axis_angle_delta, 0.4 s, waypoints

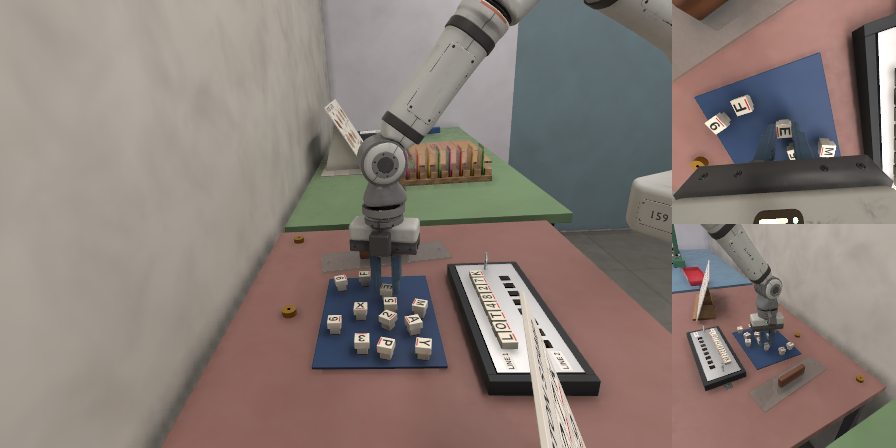R 646 -159 36, 1 0 -100, -80 60 0, 21. Base. Camera 894 394 397, -27 -89 -37, -94 32 -9

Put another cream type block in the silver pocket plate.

position: -0.1 0.0 0.4; gripper: 0.0
base: 0.0 0.0 0.0
